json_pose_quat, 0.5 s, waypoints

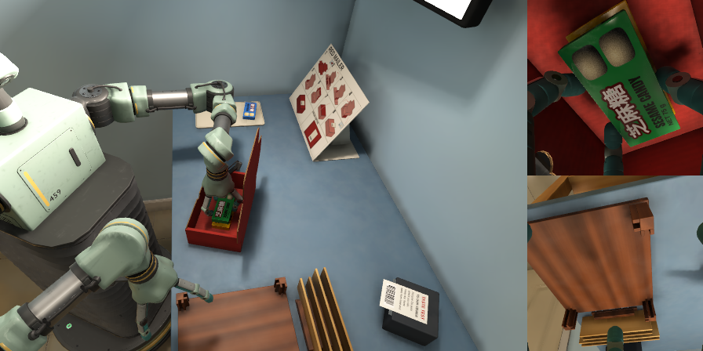R 500 -147 155, 18 8 -98, 16 98 11, 142, tips 0 -82 147, 71 41 147, -70 41 147. L 441 197 44, 0 0 -100, 98 22 0, 61, tips 0 46 147, 30 -18 145, -29 -19 145. Base. Camera 750 -346 870, -20 64 -74, 93 36 5
{"right": {"position": [0.500, -0.147, 0.155], "rotation": [0.087, 0.086, 0.991, 0.050], "gripper": 0.142, "thumb": [0.000, -0.082, 0.147], "index": [0.071, 0.041, 0.147], "middle": [-0.070, 0.041, 0.147]}, "left": {"position": [0.441, 0.197, 0.044], "rotation": [0.000, -0.624, -0.781, 0.002], "gripper": 0.061, "thumb": [0.000, 0.046, 0.147], "index": [0.030, -0.018, 0.145], "middle": [-0.029, -0.019, 0.145]}, "base": [0.000, 0.000, 0.000]}

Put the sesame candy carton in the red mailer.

{"right": {"rotation": [0.088, 0.086, 0.991, 0.050], "thumb": [0.000, -0.083, 0.147], "index": [0.070, 0.040, 0.147], "middle": [-0.070, 0.040, 0.147]}, "left": {"position": [0.442, 0.198, 0.037], "rotation": [-0.001, -0.624, -0.781, 0.001], "gripper": 0.071, "thumb": [0.000, 0.052, 0.147], "index": [0.035, -0.021, 0.145], "middle": [-0.033, -0.022, 0.145]}}
